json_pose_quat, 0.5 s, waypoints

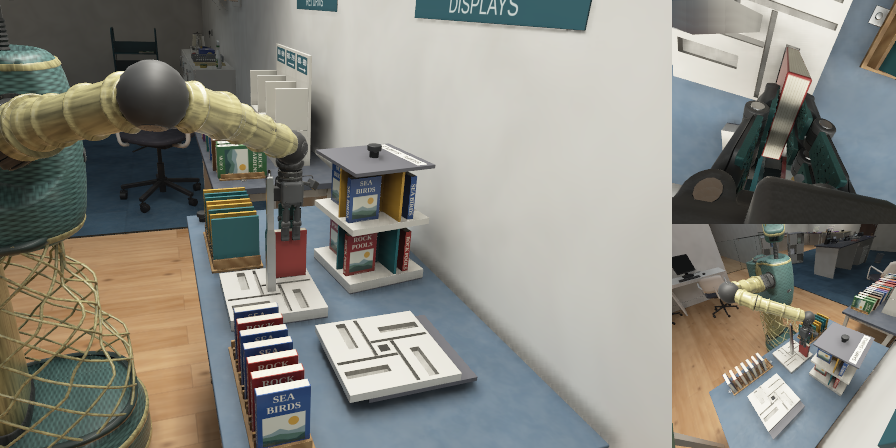R 683 -360 161, -3 -4 -100, 9 99 -5, 20. Base. Camera 276 -1562 725, 38 84 -39, 92 -40 4
{"arm": {"position": [0.683, -0.360, 0.161], "rotation": [0.012, -0.047, -0.999, 0.022], "gripper": 0.020}, "base": [0.000, 0.000, 0.000]}

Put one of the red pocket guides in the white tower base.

{"arm": {"position": [0.678, -0.369, 0.155], "rotation": [-0.003, -0.047, -0.999, -0.005], "gripper": 0.000}}
